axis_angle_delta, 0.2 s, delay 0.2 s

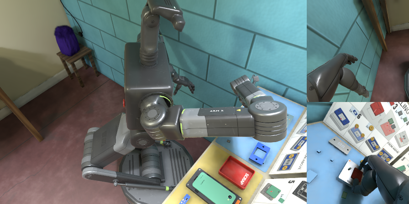R 485 -120 824, 1 -1 -100, 69 -72 2, 19, tips 17 23 107, 17 69 108, 6 45 64, -10 42 57, -22 41 52. L 238 324 610, 0 0 -100, -100 0 0, 96, tips 15 12 123, 21 -106 124, 4 -106 125, -13 -107 122, -28 -104 102. Base. Camera 51 -672 1688, -1 66 -75, 99 -8 -9

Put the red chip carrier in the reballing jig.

right position: -0.1 -0.1 -0.1; rotation: -0.08 0.02 1.00 0.3; gripper: 0.4; thumb: 0.0 0.3 -0.2; index: 0.1 -0.5 -0.2; middle: 0.0 0.0 0.0; ring: 0.0 0.0 0.0; little: 0.1 -0.1 0.1
left position: 0.0 0.0 0.0
base: 0.0 0.0 0.0
